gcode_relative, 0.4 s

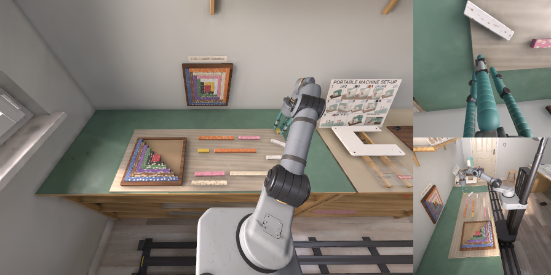R 647 -293 841, 0 1 -100, -67 74 1, 40. Base. Head 0 50. Camera 17 169 1519, 64 0 -77, 0 -100 0

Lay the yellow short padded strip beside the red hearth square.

G91 G1 X-0.4 Y-0.2 Z-6.0 A0.0 B0.1 C-0.4 S21.1
